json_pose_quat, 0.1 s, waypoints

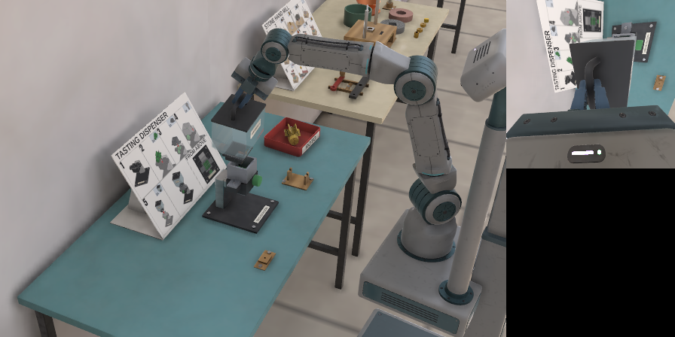R 596 158 1189, 51 0 -86, -85 -17 -50, 11. Base. Camera -285 1510 2092, 43 -70 -57, -85 -53 0
{"arm": {"position": [0.596, 0.158, 1.189], "rotation": [0.170, -0.738, 0.621, -0.202], "gripper": 0.011}, "base": [0.000, 0.000, 0.000]}

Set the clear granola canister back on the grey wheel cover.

{"arm": {"position": [0.602, 0.127, 1.177], "rotation": [0.171, -0.735, 0.623, -0.206], "gripper": 0.000}}
